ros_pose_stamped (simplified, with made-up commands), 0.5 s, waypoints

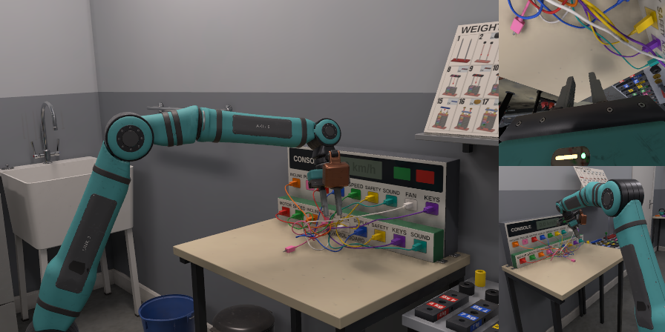R 833 -171 133, -9 -35 -93, 96 -26 1, 27. Camera 67 -1405 531, 38 91 -18, 92 -39 -4
pose: {position: {x: 0.8331, y: -0.1709, z: 0.1333}, orientation: {x: 0.782, y: 0.596, z: -0.144, w: 0.115}}
gripper: {position: 0.0267}

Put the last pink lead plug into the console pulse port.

pose: {position: {x: 0.8026, y: -0.1257, z: 0.1047}, orientation: {x: 0.931, y: 0.333, z: -0.142, w: 0.052}}
